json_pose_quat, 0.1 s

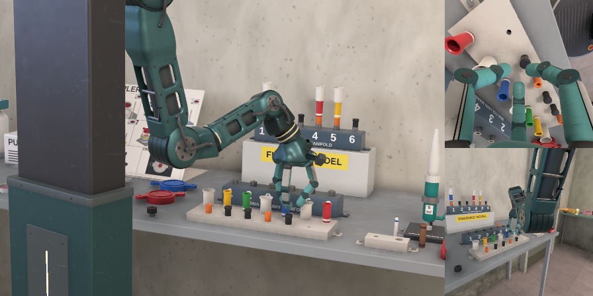R 453 -135 74, 0 0 -100, -71 70 0, 24, tips 0 -21 152, 17 10 152, -17 10 152. Base. Camera -1019 -1038 551, 78 59 -20, 61 -79 3
{"arm": {"position": [0.453, -0.135, 0.074], "rotation": [0.001, -0.385, 0.923, 0.001], "gripper": 0.024, "thumb": [0.000, -0.021, 0.152], "index": [0.017, 0.010, 0.152], "middle": [-0.017, 0.010, 0.152]}, "base": [0.000, 0.000, 0.000]}

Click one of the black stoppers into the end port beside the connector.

{"arm": {"position": [0.442, -0.137, 0.048], "rotation": [0.000, -0.385, 0.923, 0.001], "gripper": 0.027, "thumb": [0.000, -0.022, 0.152], "index": [0.019, 0.011, 0.152], "middle": [-0.019, 0.010, 0.153]}}
